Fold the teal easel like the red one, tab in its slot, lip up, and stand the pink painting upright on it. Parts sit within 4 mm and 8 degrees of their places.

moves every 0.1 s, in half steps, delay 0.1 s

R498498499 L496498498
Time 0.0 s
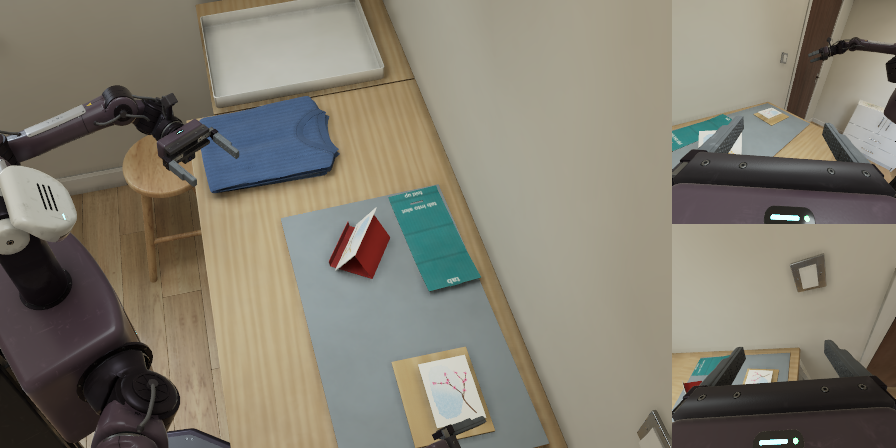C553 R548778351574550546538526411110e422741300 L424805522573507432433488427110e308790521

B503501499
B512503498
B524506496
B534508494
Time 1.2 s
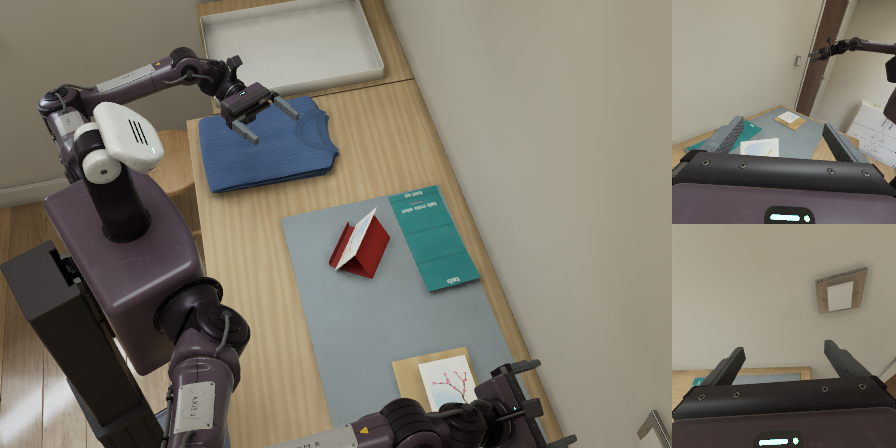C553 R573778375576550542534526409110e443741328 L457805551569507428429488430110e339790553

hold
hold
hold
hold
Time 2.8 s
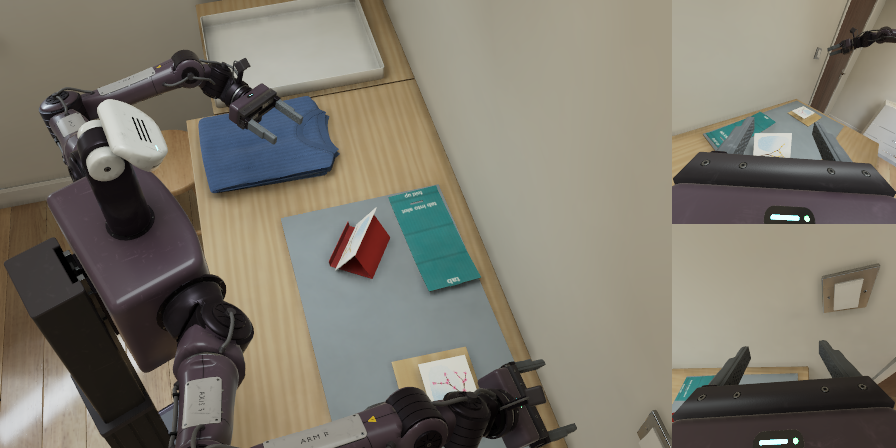C553 R574783379576553539533520408080e449740331 L464812554579519442444486419066e340794554

R507552544490502502500 L557566514505474518460
R505558548491500500500 L562568514504474517460
R502560551491500500500 L565568511502474516463
R501560553490500502500 L566568509502474516500
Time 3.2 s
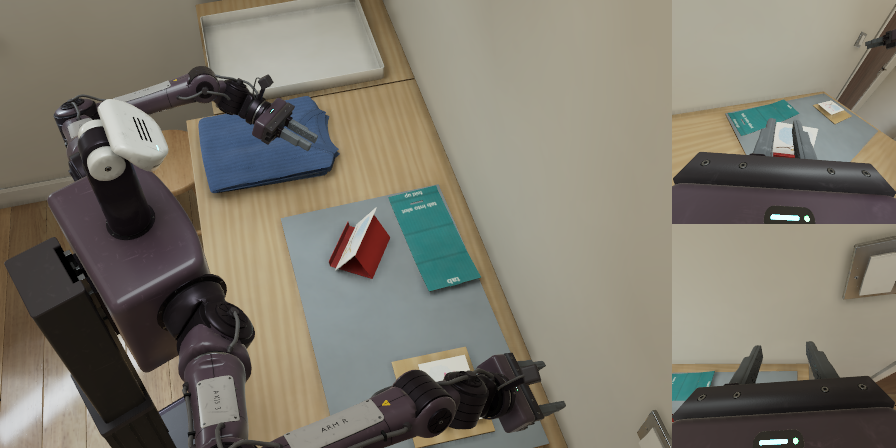C553 R576796390575557534532513406060e457742332 L478828557586530459463482409008e348802554

R499564556490500502500 L567568507502476516500
R501566559490500502500 L569568506502476516500
R499570563490500502500 L572564505502474516500
R495570566490500502500 L571560502501474518500e571548483
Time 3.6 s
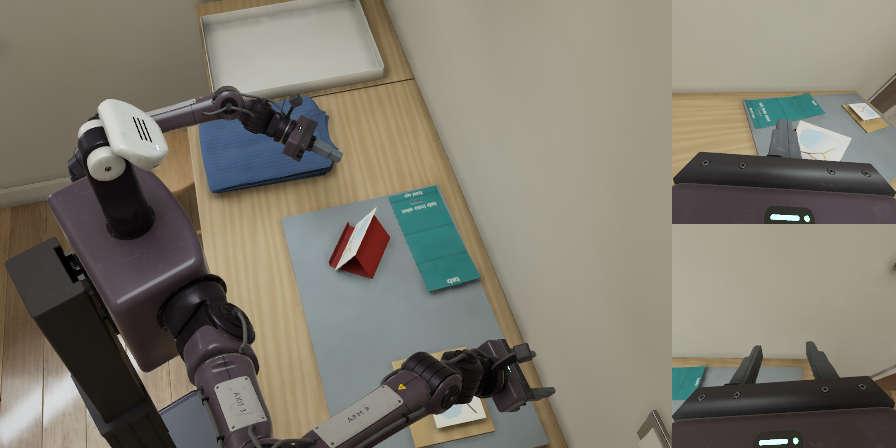C553 R577811404574561529532506406060e471749334 L494843559588541475483479404000e361812553

R492570564490500502500 L570554500499474517500
R489570565490502502500 L569550497499472517500
R487570566490502502500 L566542494500472520500
R487568566492500503500 L563536490500472520500
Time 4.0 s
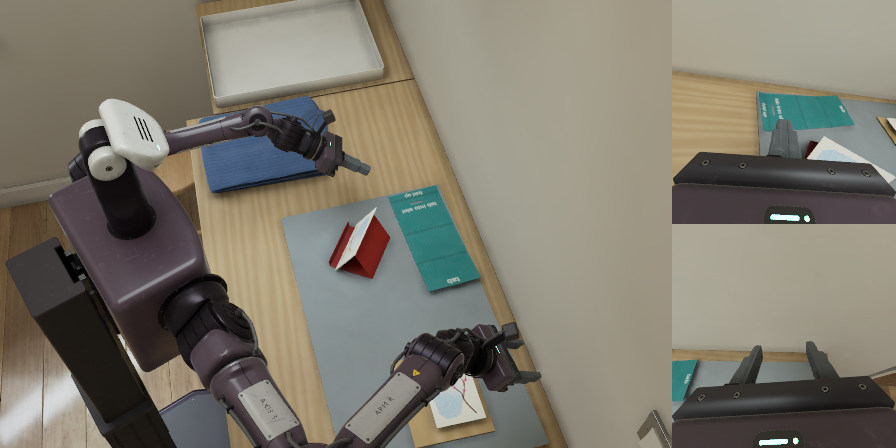C553 R575825417573564525532501405060e481761337 L508853558585552491503478403000e373818550

R484564563492500503500 L557526490498472519500
R480562561491500505500 L552518486498472519500
R477558558491500505500 L547510483498474521500
R475554552492500503500 L540504483499474522500
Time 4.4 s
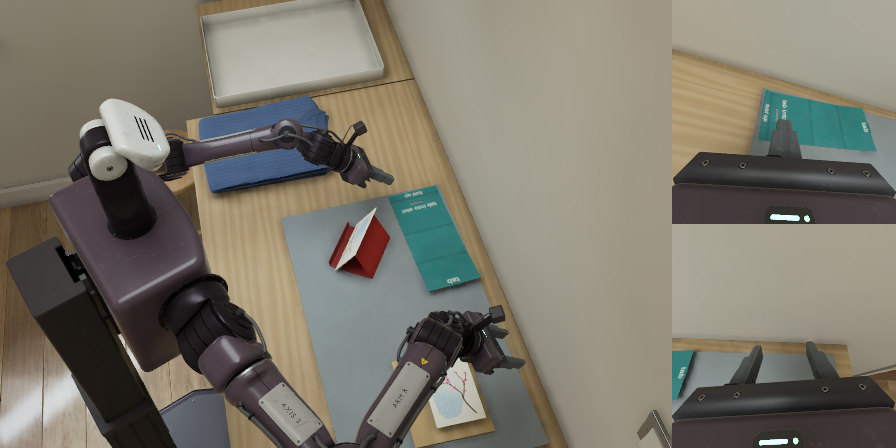C553 R572840430571568520532496405060e490780345 L521859555576564507526479406000e389822545

R473550547492500503500 L532496481499474523500
R473548543492500503500 L525492478498476525500
R475540537494502504500 L518488477498478525500
R473538532494502504500 L513488480497478527500
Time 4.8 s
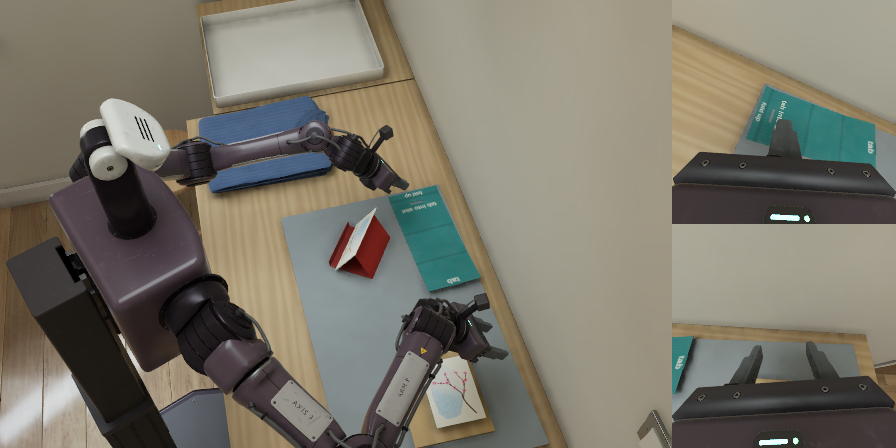C553 R567853441568571515531490405060e495795355 L529858550558579520549485414000e410819538

R476534525494500504500 L508490482496480529500
R479532519497500503500 L501494483496484529500
R484526513498500504500 L497502488496486529500
R489522506498502504500 L495508491495488526500
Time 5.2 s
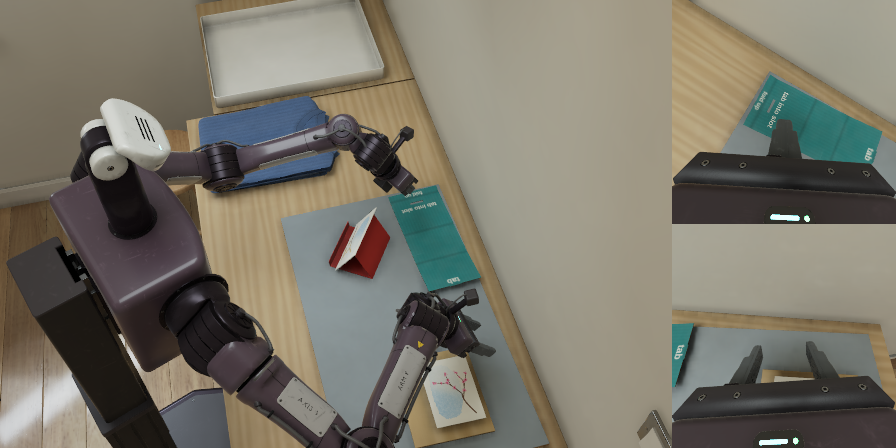C553 R563861446566574513531488406060e496800360 L530858547537590524563495422000e426813530

R492514503 L493510495496492520500
R494508504 L494508499497496512500
R496502500 L495504502
L496500500499500502500
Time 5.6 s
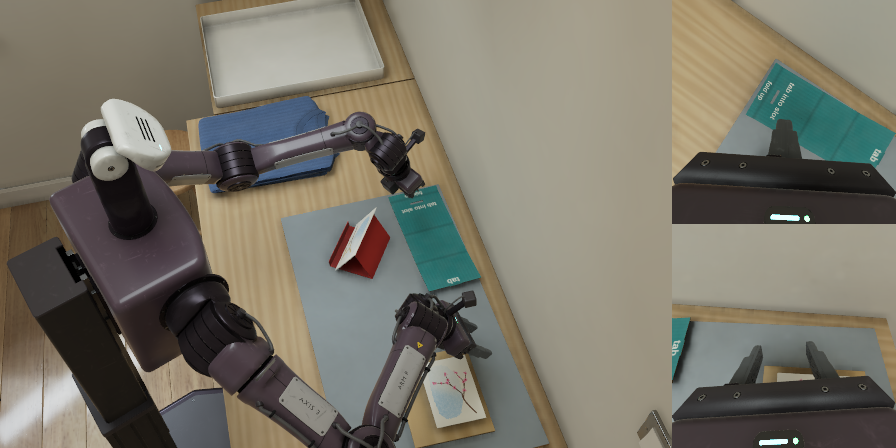C553 R562863446566574512530488405060e496801361 L530860546526594523566500425000e431809527

hold
hold
hold
hold
R497496501 L494496499
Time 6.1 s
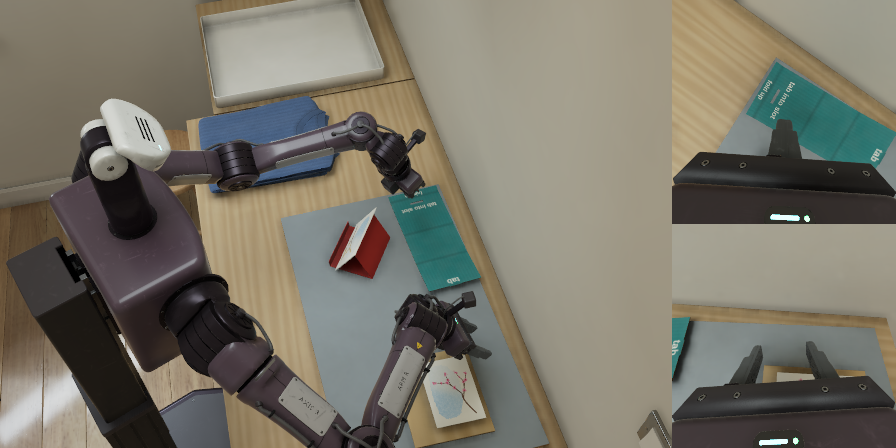C553 R562863446566574512530488405060e496801361 L530860546526594523566500425000e432808527

R495494502 L491496500
hold
L496498500
hold
hold
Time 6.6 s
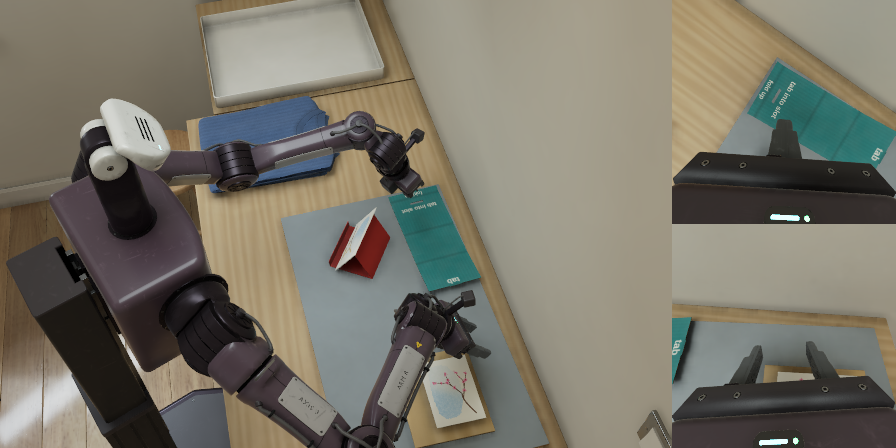C553 R562863446566574512530488405060e496801361 L530859546526594523566500425000e431809527

L496508500
L497520503
L497536507
L497546507
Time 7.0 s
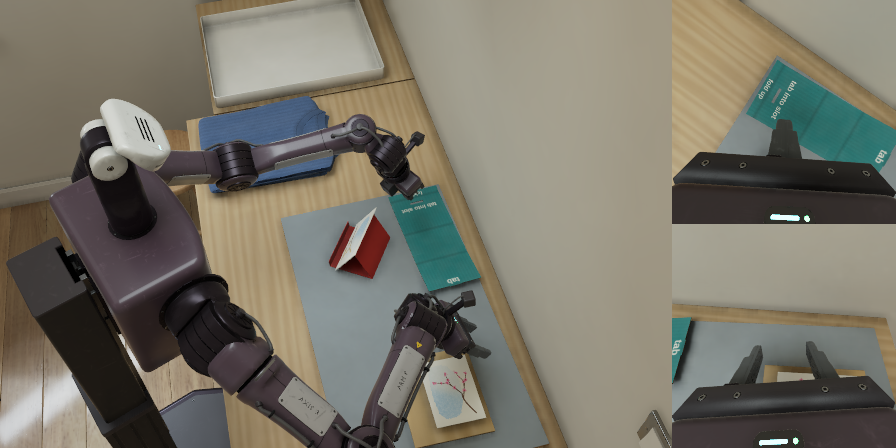C553 R562863446566574512530488405060e496801361 L530864547526594523566500425000e431809527

L497554507500498500500
L497554507
L499552508
L497550507
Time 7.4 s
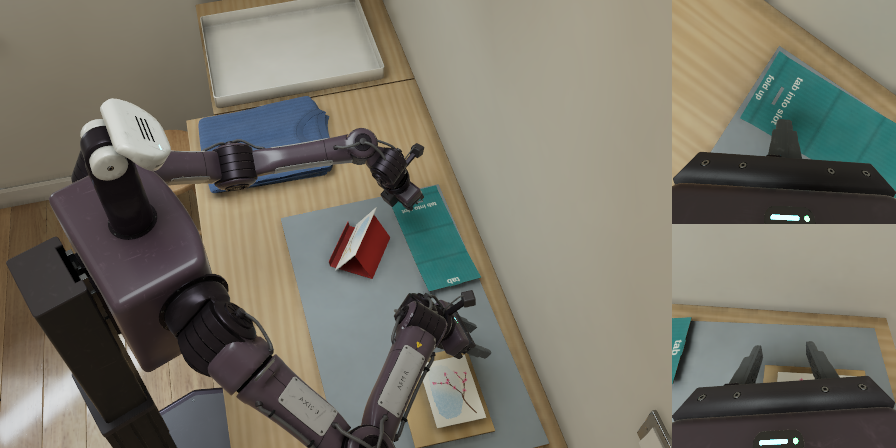C553 R562863446566574512530488405060e496801361 L530877549525594523566501425000e431809527

L497536503
L496520500
L496510498
L496506494
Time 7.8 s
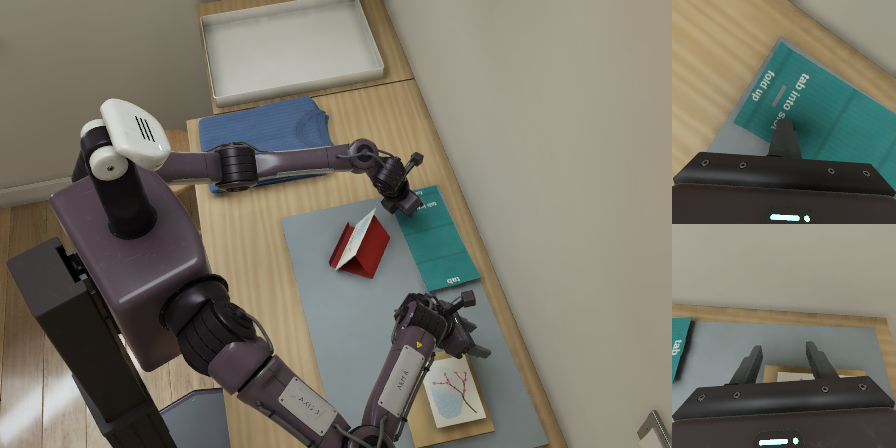C553 R561863446566574512530488405060e496801361 L530882549525594523566501425000e432809526

L500506470502500496500e499516487
Re508498508 L506506441503500493500e491530481
L508506427505500493500
L509506425506500492500
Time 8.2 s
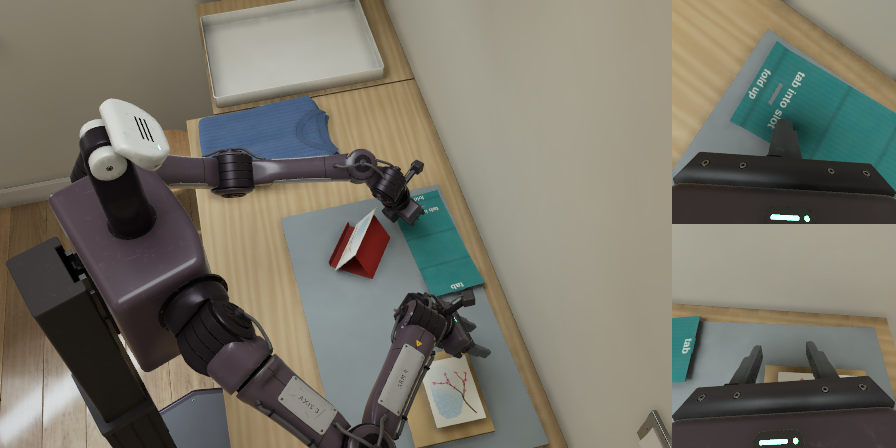C553 R562863447566574512530488405060e497800361 L532882540529592526567500426000e430814523

L507506424507500490500
L507506429508500491500
L507506429512500488500
L508506431513500484500
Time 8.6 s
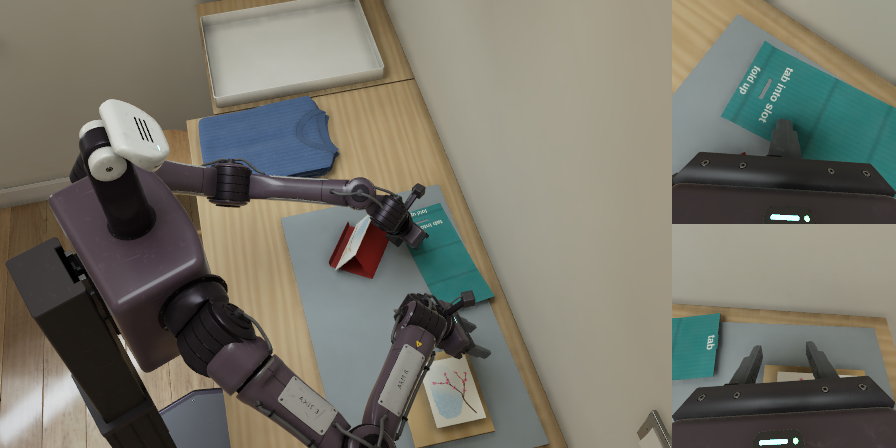C553 R561863446566574512530488405060e497800361 L534882526535588533567501426000e428817521

L505506443515502480500
L501504457516502479500
L498506475518500479500
L497506486518500479500
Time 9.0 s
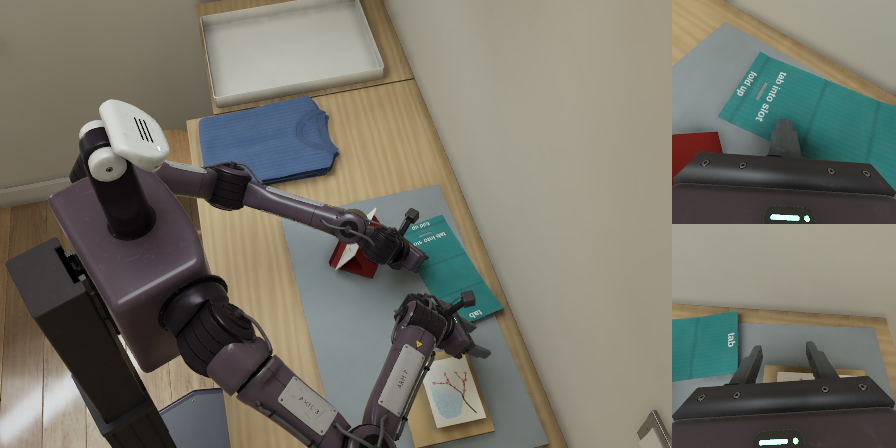C553 R561863446566574512530488405060e497800361 L536881516550574545567500426000e427818522

L495506491515502480500
L493506495517502481500
L493506501517500481500
L495506502517500481500
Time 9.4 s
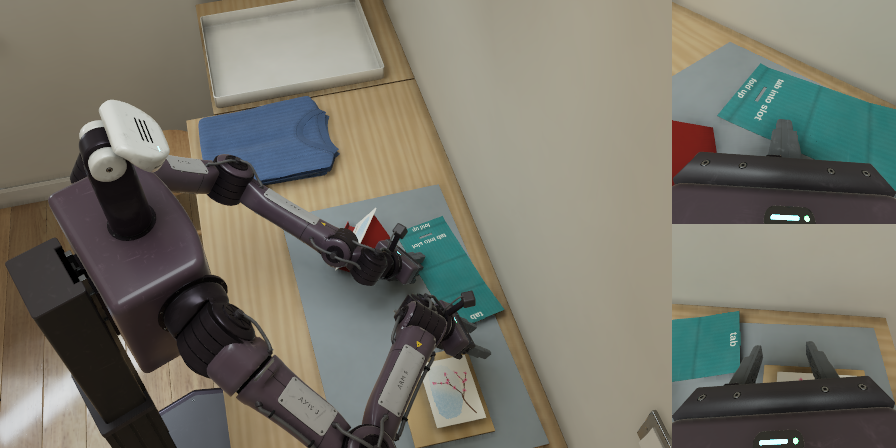C553 R562863446566574512530488405060e497800361 L536881514561558554566500425000e428815524

L495506502513500486500
L495506502508500492500
L495506502503500497500
hold
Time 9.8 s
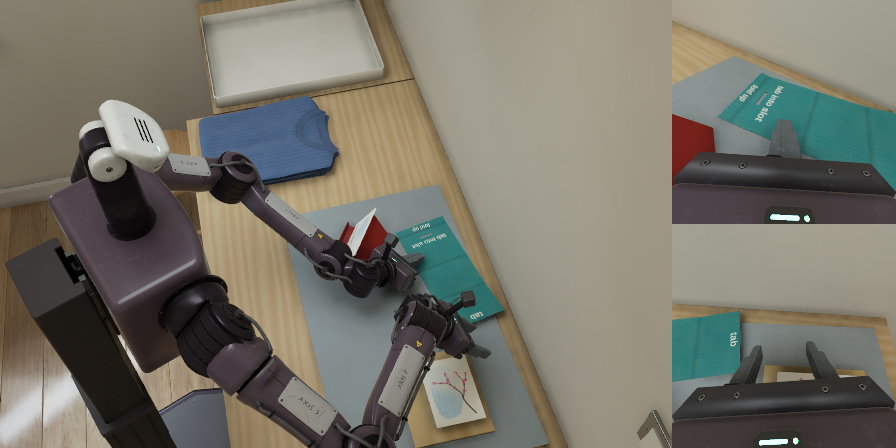C553 R562863446566574512530488405060e497800361 L536881514566548558566500425000e430813523

hold
L497508501491498511500
L497508501483498519500
L497508503481500524500
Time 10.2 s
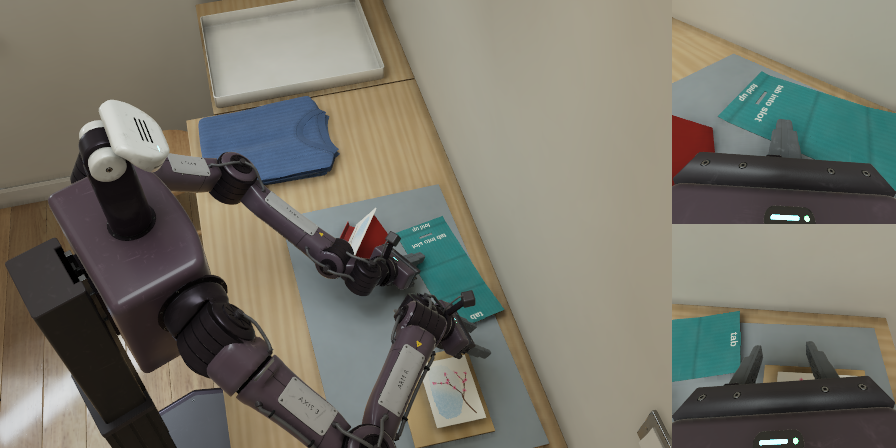C553 R562863446566574512530488405060e497800361 L536881514562555556567499426000e429814523

L497508503477502527500
L497508503475500528500
L496508505475500528500
L494508504475500528500
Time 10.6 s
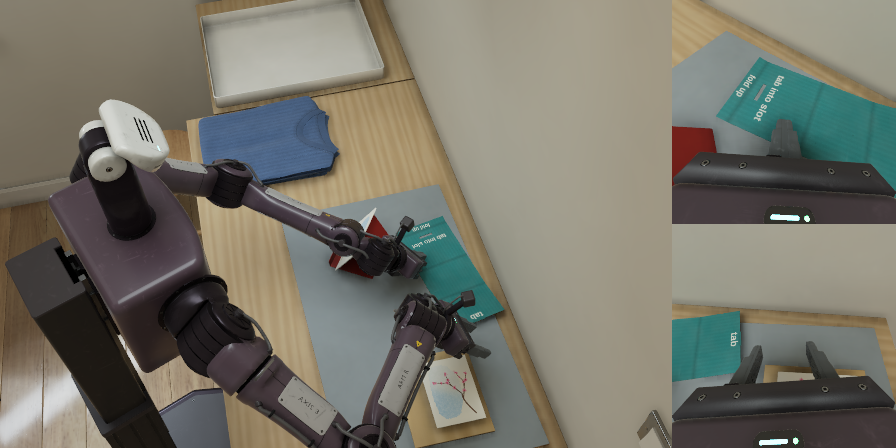C553 R562863446566574512530488405060e497800361 L537882515549575543567499426000e427818521

L494508504476500529500
L495508502477500527500
L495508496479500524500
L496508485487500516500
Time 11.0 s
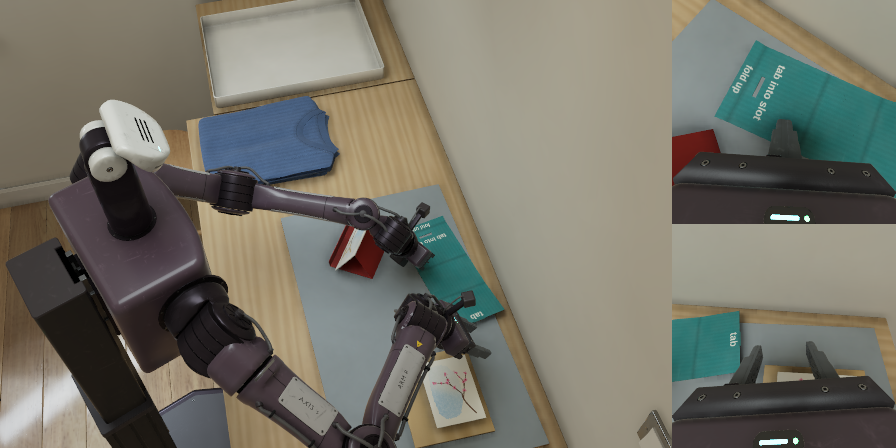C553 R562863446566574512530488405060e497800361 L537882515535589531567500426000e431817516

L497508472492502508500
L498506464
L499506462499500502500e510498472
L499508467
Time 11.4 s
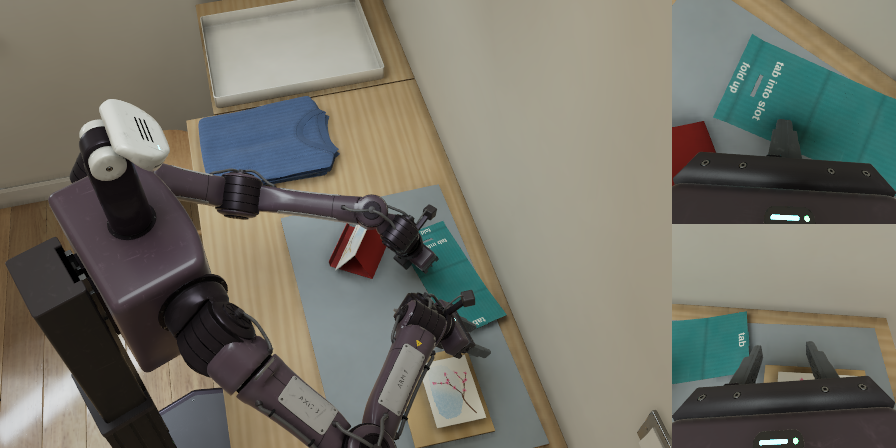C553 R561863447566574512531488405060e497800361 L537882510530591527567500425000e435814511

L499504473
L498496484502500494500
L497486492509500489500
L496478500517500481500
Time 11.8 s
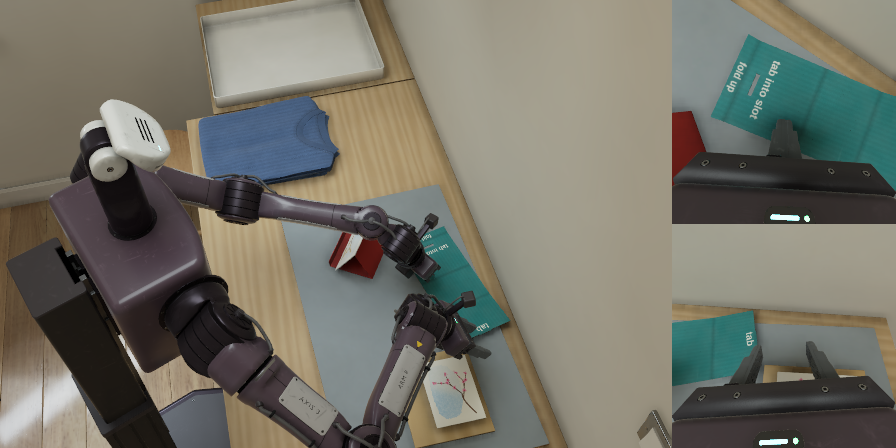C553 R562863446566574512530488405060e497800361 L538881505534589530567500426000e434816509

L492476503522500475500
L491484507523502471500
L493492512525502472500
L495498515525502472500
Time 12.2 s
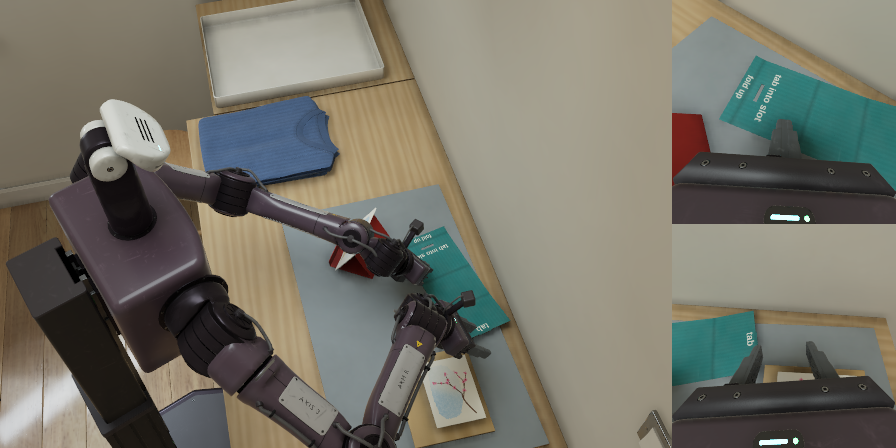C553 R561863446566574512530488405060e497800361 L537878506551574545566500425000e429817519

L493500517523502471500
L492502514523502471500
L493502510522502475500
L496500505515500485500
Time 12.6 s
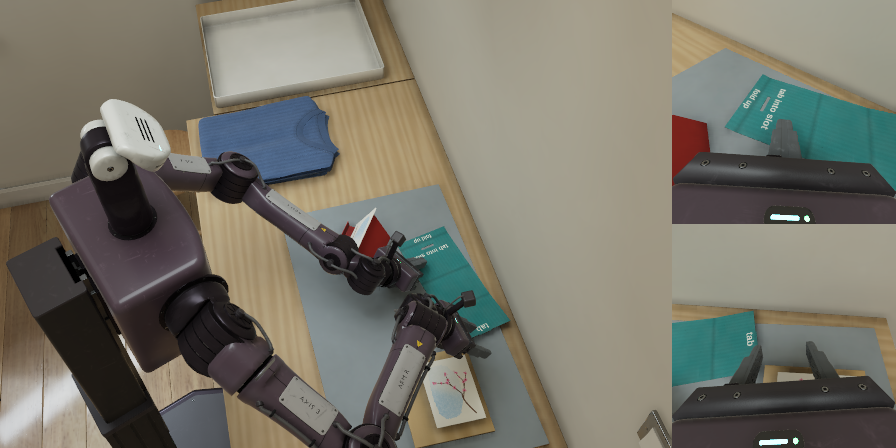C553 R562863446566574512530488405060e497800361 L536879509565552555565499424000e431812523

hold
hold
hold
hold
hold
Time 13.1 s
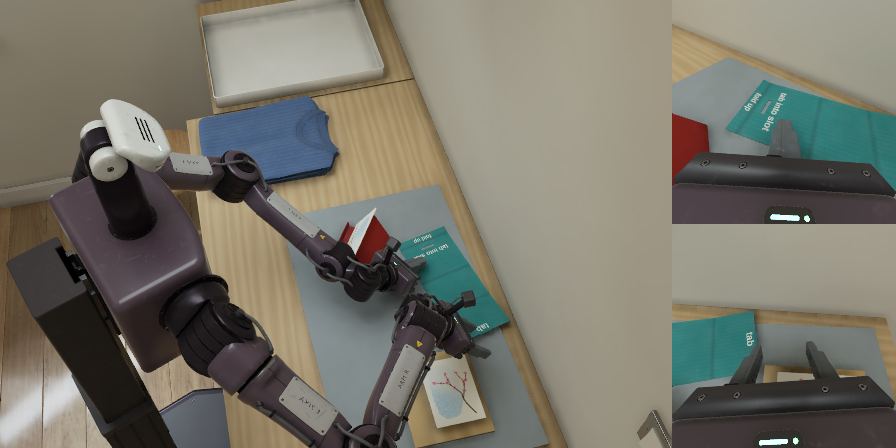C553 R562863446566574512530488405060e497800361 L536879509566550557565500424000e432812523

R501504503499496502500 L497498503
R507510503498494504500 L496498505
R513522506498492506500 L496500505
R518534508499490506500 L496500505
R520540509499490506500 L496500505
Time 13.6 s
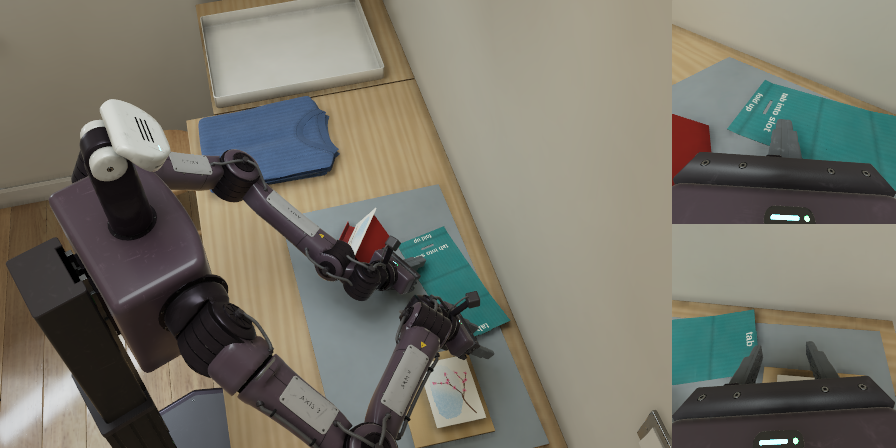C553 R564867448562577515536488407060e497801363 L536879510566550557565500424000e431812523

R520538509499490506500 L496500505
R517538507500490504500
R513538506500492504500 L496500505
R504528506500494504500 L495508502
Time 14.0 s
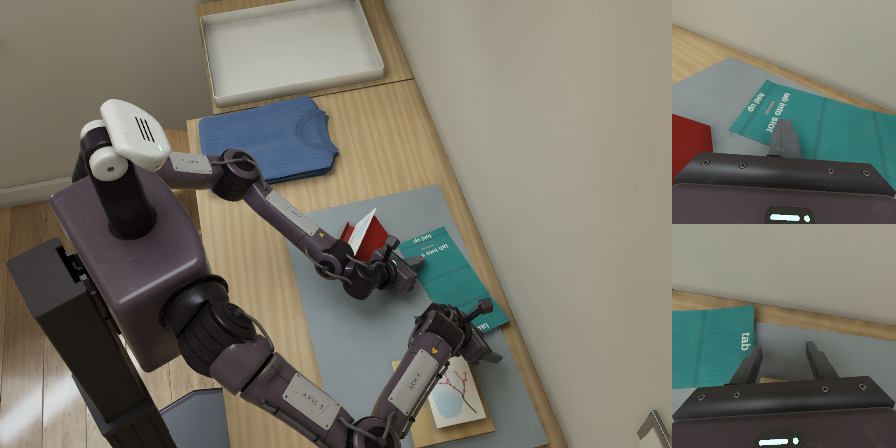C553 R569875449558579518542490410060e498803365 L536879511566550557565500424000e431812524

R498516506 L495516502
R492508508 L497518501
R492502509 L497518501
R496498509 L496518500500500500500
